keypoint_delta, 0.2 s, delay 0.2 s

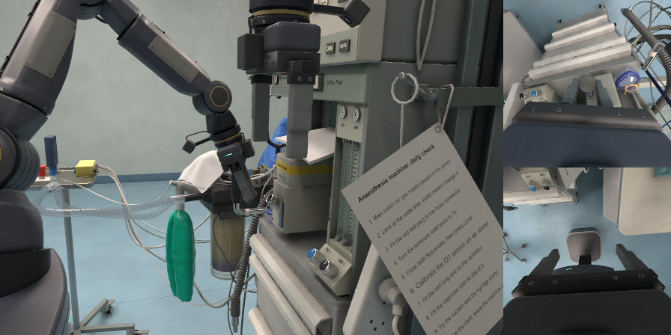R 30 59 441, 0 100 0, 29 0 -96, 110. L -2 236 836, 37 93 4, 6 -7 100, 31. Camera 360, 0 21 98, 100 -2 0

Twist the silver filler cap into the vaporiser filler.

R500500500500500500500500500 L494497526512497453535481521
